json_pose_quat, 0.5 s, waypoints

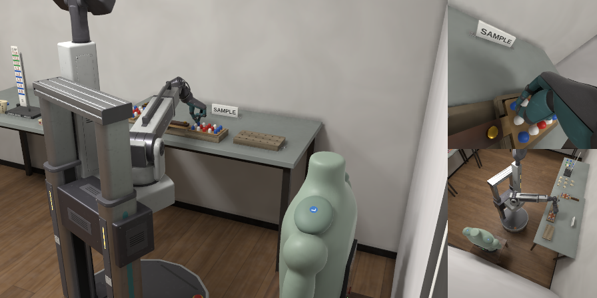R 634 288 849, 2 0 -100, 91 -42 2, 0, tips 15 41 121, 21 52 120, 6 37 87, -9 31 79, -18 32 70. Base. Camera -931 -1347 1673, 67 62 -40, 69 -73 2
{"arm": {"position": [0.634, 0.288, 0.849], "rotation": [0.005, 0.842, 0.540, 0.007], "gripper": 0.000, "thumb": [0.015, 0.041, 0.121], "index": [0.021, 0.052, 0.120], "middle": [0.006, 0.037, 0.087], "ring": [-0.009, 0.031, 0.079], "little": [-0.018, 0.032, 0.070]}, "base": [0.000, 0.000, 0.000]}

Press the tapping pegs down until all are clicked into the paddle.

{"arm": {"position": [0.634, 0.289, 0.845], "rotation": [0.001, 0.841, 0.540, 0.000], "thumb": [0.016, 0.044, 0.120], "index": [0.020, 0.051, 0.120], "middle": [0.006, 0.036, 0.087], "ring": [-0.009, 0.031, 0.078], "little": [-0.018, 0.033, 0.071]}}
